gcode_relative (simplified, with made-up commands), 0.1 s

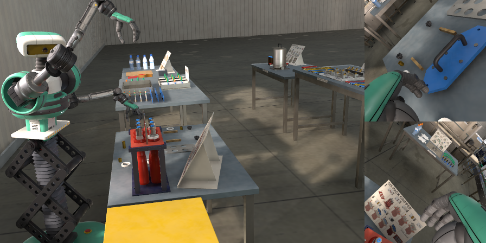R 503 -31 694, 6 1 -100, 96 27 6, 38, tips 15 20 124, 21 74 125, 4 73 125, -13 74 122, -28 76 109. L 290 641 112, 1 -1 -100, -100 -1 -1, 68, tips 15 -5 125, 24 -88 126, 6 -88 125, -10 -41 66, -22 -39 60. Base. Camera 1000 -1754 799, -15 95 -28, 99 14 -5

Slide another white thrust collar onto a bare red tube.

T1 G91 G1 X0.0 Y0.0 Z0.0 A0.0 B0.0 C0.0 S38.2
T2 G91 G1 X-1.8 Y3.9 Z-9.0 A0.1 B0.1 C0.1 S68.1
